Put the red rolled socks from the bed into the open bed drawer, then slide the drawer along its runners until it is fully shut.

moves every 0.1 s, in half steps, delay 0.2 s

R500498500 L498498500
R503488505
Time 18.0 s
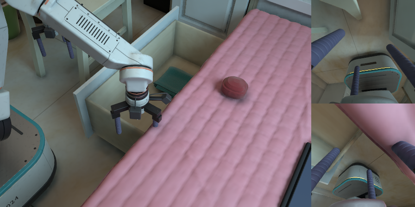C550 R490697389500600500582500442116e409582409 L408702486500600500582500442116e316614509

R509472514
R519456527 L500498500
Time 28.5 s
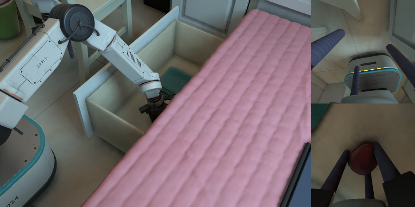C550 R515770451524597506580484442065e442629433 L408702486500600500582500442116e316614509

R498500500500500500540
R498500500500500500540
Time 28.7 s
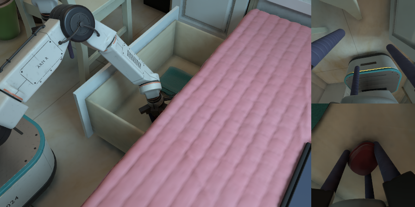C550 R515770451524597506580484442065e442629433 L408702486500600500582500442116e316614509

R498500498500500500540
R500500498500500500535
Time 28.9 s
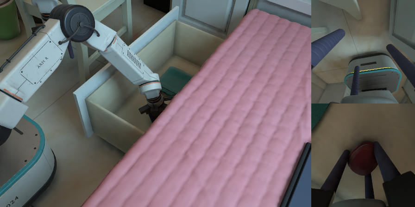C550 R514770451524597506580484442071e442629433 L408702486500600500582500442116e316614509

hold
hold
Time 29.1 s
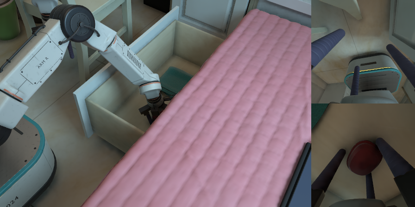C550 R515770450524597506580484442099e442629433 L408702486500600500582500442116e316614509

hold
hold
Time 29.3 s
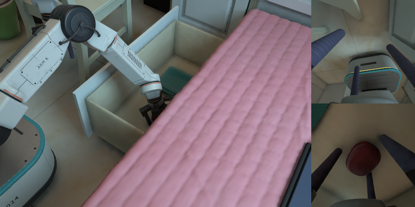C550 R515769450523597507580485442106e442629433 L408702486500600500582500442116e316614509

hold
R492480498
R486454497
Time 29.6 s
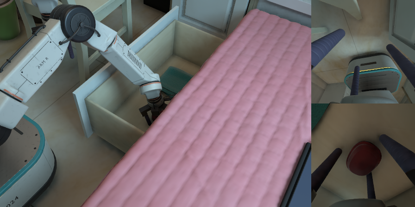C550 R515770450523597507580485442106e442629433 L408702486500600500582500442116e316614509

R484426498
R482412500500500500485
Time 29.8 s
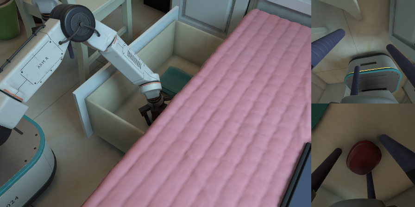C550 R514768450523597506580485442106e441627433 L408702486500600500582500442116e316614509

R481404510503500505500e454444496
R483404523505500507467e454452496
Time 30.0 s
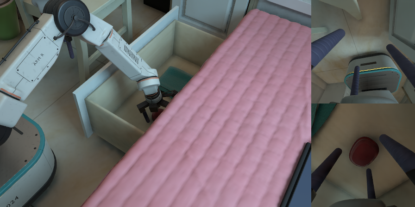C550 R511758450524597507580484442106e435617431 L408702486500600500582500442116e316614509

R485406531504498509500
R485406538504498509468
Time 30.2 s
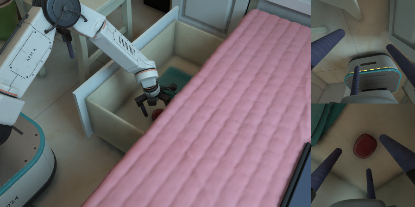C550 R509748452522597508580487442099e430611430 L408702486500600500582500442116e316614509

R487406540504498509500
R486406542506500510480
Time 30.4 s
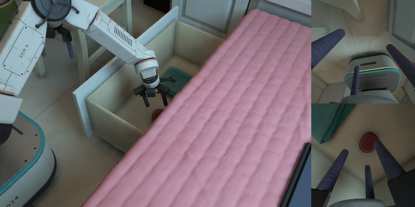C550 R508737456519598510581491442068e426606429 L408702486500600500582500442116e316614509

R487408540506500512500e481472485
R485410540506498512478e485476486
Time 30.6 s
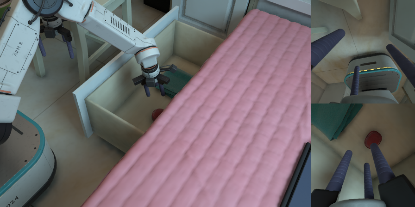C550 R506727460516598512581494442050e423602427 L408702486500600500582500442116e316614509

R482412543506498510500e487478485
R477414550506498510480e489480485
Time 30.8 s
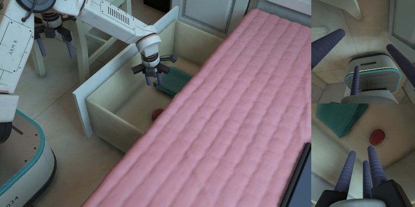C550 R505717465512598514582499442032e421598425 L408702486500600500582500442116e316614509

R467424558508498512500e490486490
R459434565508500512500
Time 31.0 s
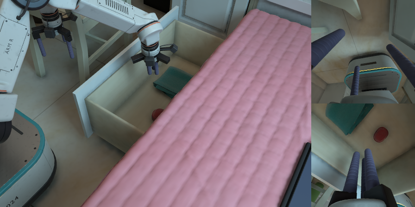C550 R503707470508598517582503443012e419596423 L408702486500600500582500442116e316614509

R451450571506500512500
R444464576508498510500
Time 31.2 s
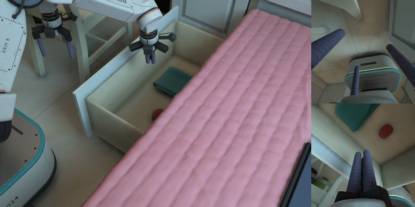C550 R499699477504598519582508443008e417594422 L408702486500600500582500442116e316614509

R438480576508498510500
R436490576506498510500e487514520
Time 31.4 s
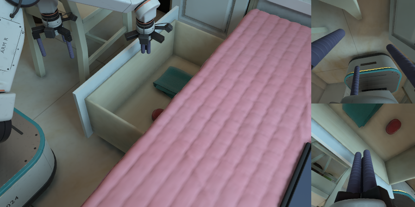C550 R494695483501598521582511443008e416594422 L408702486500600500582500442116e316614509

R434500577506498510500
R434508575506498510500e506514512
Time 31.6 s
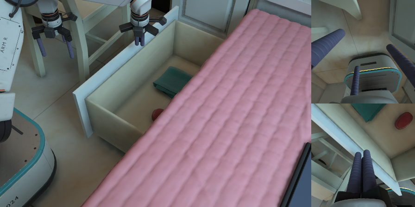C550 R488693491497597523582516444008e415594423 L408702486500600500582500442116e316614509

R447526562506500508500e516516512
R463548545505500505500e514526520
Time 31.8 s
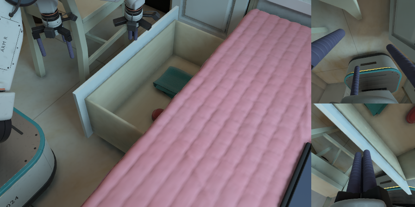C550 R480693500493597525581520445008e413596426 L408702486500600500582500442116e316614509

R480564524503500503500e513532523
R494568507e514532521
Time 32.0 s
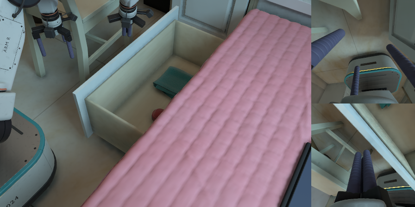C550 R473697509490596527581524446008e415599428 L408702486500600500582500442116e316614509

R500556500502500500500e515524516
R500538498e512518511
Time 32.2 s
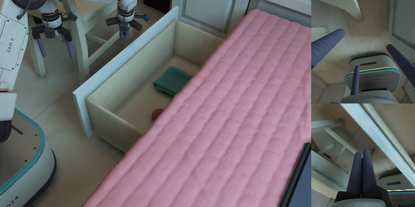C550 R471705511489596528581525446008e416602430 L408702486500600500582500442116e316614509

R502518498e506512508
R500508498
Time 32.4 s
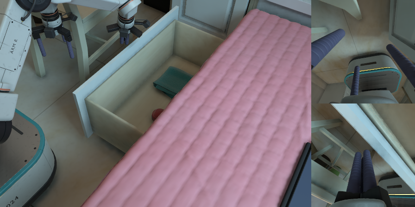C550 R471711511489595528580525446008e417604431 L408702486500600500582500442116e316614509

hold
hold
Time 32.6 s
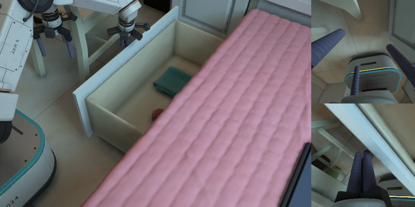C550 R472713511489595528580525446008e418604432 L408702486500600500582500442116e316614509

hold
hold
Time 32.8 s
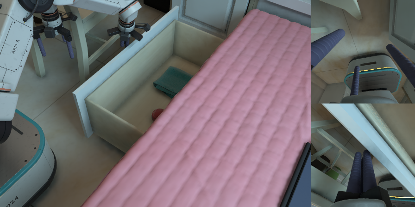C550 R472713511489595528580525446008e417604432 L408702486500600500582500442116e316614509

hold
R502498498
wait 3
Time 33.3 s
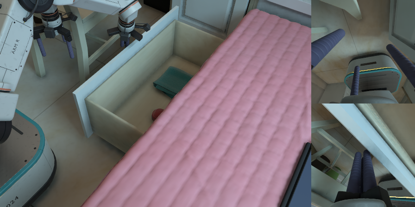C550 R472713511489595528580525446008e418604432 L408702486500600500582500442116e316614509

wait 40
R515496489
R530494478
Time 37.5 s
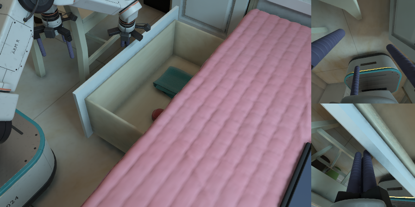C550 R472713511489595528580525446008e418604432 L408702486500600500582500442116e316614509

R546496467495502493500
R561498454489502483500
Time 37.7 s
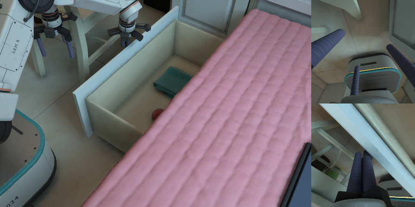C550 R474713509489595528580525446008e420604430 L408702486500600500582500442116e316614509

R581498442484502478500e495514511
R593498433481502475500e494520517
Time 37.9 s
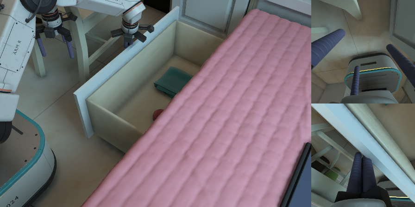C550 R479713506493596526581521445008e419604431 L408702486500600500582500442116e315614509

R598496430481502473500e500520516
R595496431481502473500e508516510 L498498500
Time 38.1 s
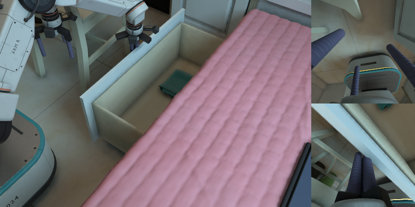C550 R485713501499598521582513444008e418605432 L408702486500600500582500442116e316614509

R594496435481502473500e515518507
R595494433479502473500e512524511
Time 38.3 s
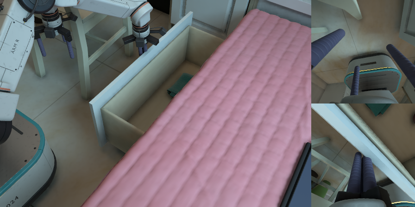C550 R496713494509599514582501443008e418607433 L408702486500600500582500442116e316614509

R595494431480504471500e506530518
R595494433482504471500e508534520
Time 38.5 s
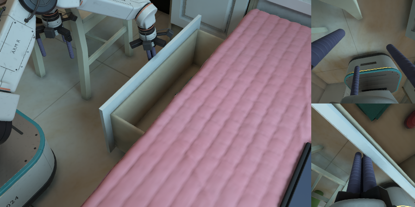C550 R509714485521598505580486442008e420610434 L408702486500600500582500442116e316614509

R595492433481502473500e510540521
R593492433481502473500
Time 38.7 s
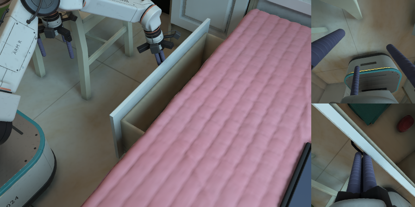C550 R519714478531595498577473443008e421613436 L408702486500600500582500442116e316614509

R588490436481502473500
R583490441483502476500
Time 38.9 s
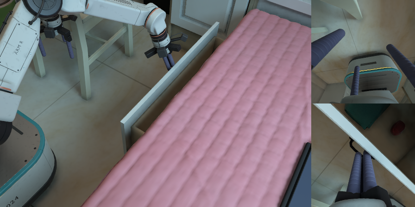C550 R529713471540591491574462444008e422617438 L408702486500600500582500442116e315614509

R564492453486502480500
R544492467492502488500
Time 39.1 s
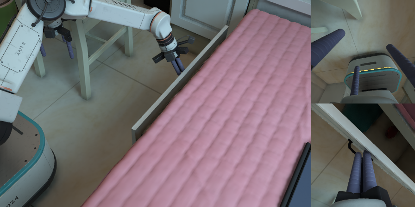C550 R536713466546588486571454446008e423619439 L408702486500600500582500442116e315614509

R530496478497500493500
R525496481 L500498500
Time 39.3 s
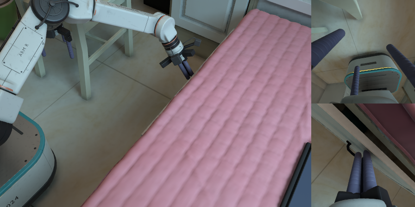C550 R544713460552583480566446448008e425623440 L408702486500600500582500442116e316614509

R522498482
R520498486
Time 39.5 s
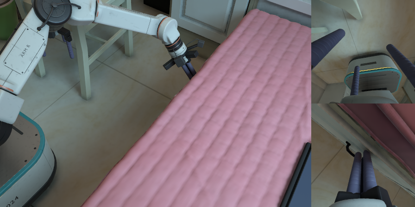C550 R548712457555581480565444449008e427624440 L408702486500600500582500442116e316614509

R512498490
hold
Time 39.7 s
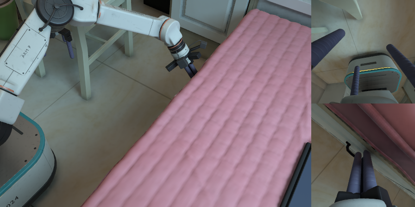C550 R550712456555581480565444449008e428624439 L408702486500600500582500442116e316614509

hold
R488492508503498503500 L498498500
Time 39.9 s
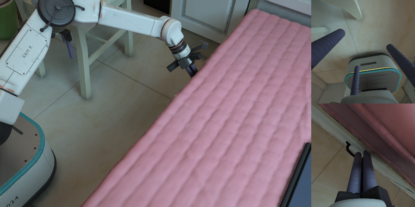C550 R550712456554582479565444449008e429624439 L408702486500600500582500442116e315614509

R468484524508498510535
R441478542514498520500
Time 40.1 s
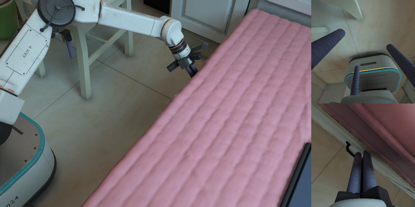C550 R550712456554582480565444448008e429623438 L408702486500600500582500442116e316614509

R427474551517496524540e490454479 L500498500
R425470553519496525540e493456478
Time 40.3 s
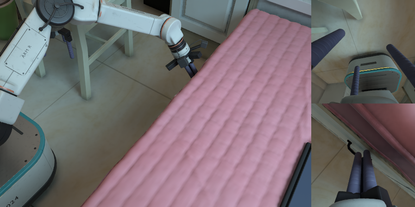C550 R546710459550585483568450447020e428618436 L408702485500600500582500442116e316614509

R427474551519498525540e498460473 L498500500
R445478537516498522540e505472477 L498500500
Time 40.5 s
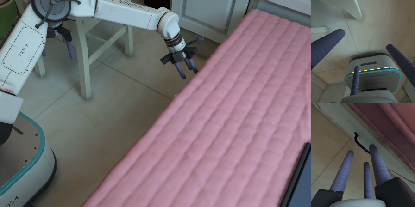C550 R538707465542590490573460445056e426613434 L408702486500600500582500442116e316614509

R464484525511498515525e508482483 L500498498
R480492514
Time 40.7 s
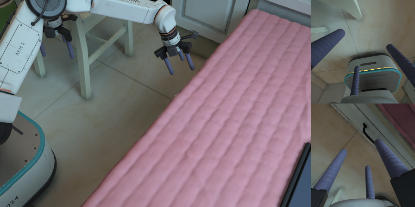C550 R530705470535594497576470443096e425609431 L408702486500600500582500442116e315614509

R491498504501500504500 L500498500
hold
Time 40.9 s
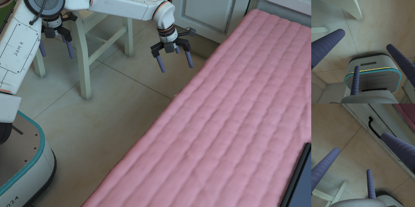C550 R528704472531595499578474443116e426608431 L408702486500600500582500442116e316614509

hold
hold
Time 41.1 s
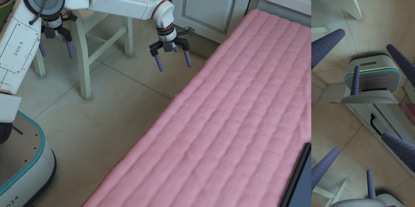C550 R527704472530595500578475443116e426608430 L408702486500600500582500442116e316614509

hold
hold
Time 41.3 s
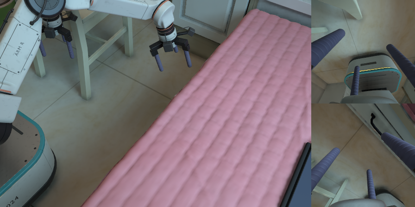C550 R527704472529596500578476443116e426608430 L408702486500600500582500442116e316614509

hold
hold
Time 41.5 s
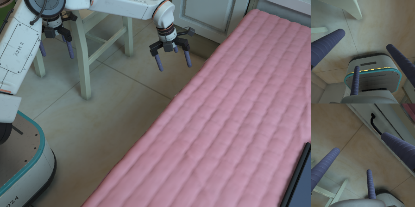C550 R527704472529596500578476442116e426608430 L408702486500600500582500442116e316614509

hold
hold
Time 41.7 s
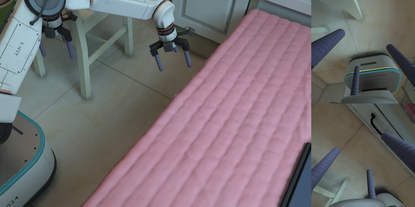C550 R527704472529596500578476442116e426608430 L408702486500600500582500442116e316614509

hold
hold
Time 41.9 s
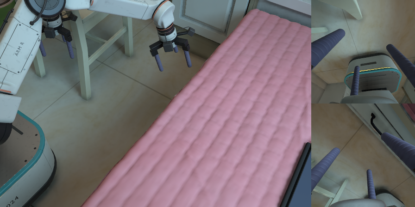C550 R527704472529596500578476442116e426608430 L408702486500600500582500442116e316614509

done
